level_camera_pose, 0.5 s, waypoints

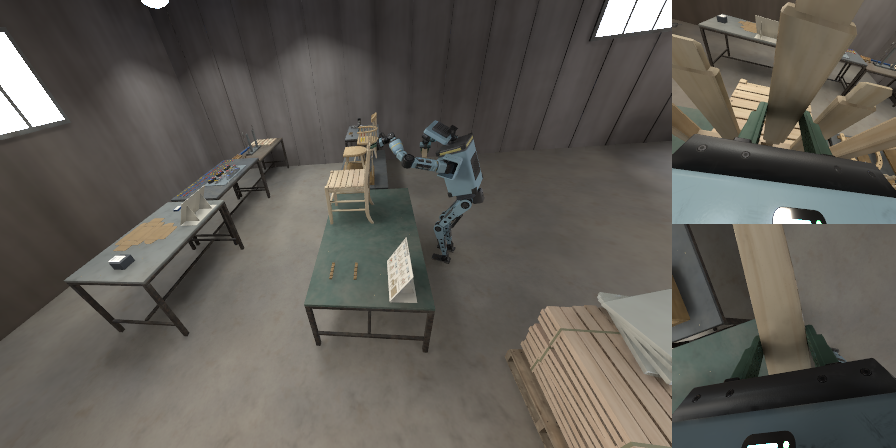R 867 1028 2724, 9 92 37, 97 0 -24, 56. L 239 783 2364, -93 35 14, 15 0 99, 45. Base. Camera 2104, -7 57 82, 99 12 0
R717757931509592537597500476056 L560696841407535514515500599045 B500500500

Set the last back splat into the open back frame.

R717757931510592538597500476047 L558701839407535513514500599035
